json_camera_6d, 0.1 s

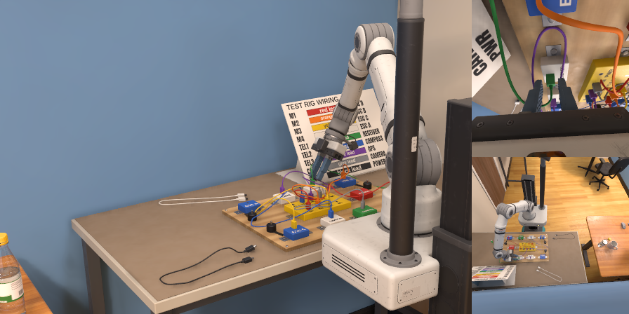R 262 59 2112, -43 90 -3, 52 22 -82, 24. Base. Camera 1576, -3 -96 -29
{"arm": {"position": [0.262, 0.059, 2.112], "rotation": [0.737, 0.366, 0.569, 0.525, 0.221, -0.822], "gripper": 0.024}, "base": [0.000, 0.000, 0.000]}

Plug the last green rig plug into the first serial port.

{"arm": {"position": [0.284, 0.012, 2.107], "rotation": [0.798, 0.336, 0.500, 0.491, 0.119, -0.863], "gripper": 0.024}, "base": [0.000, 0.000, 0.000]}
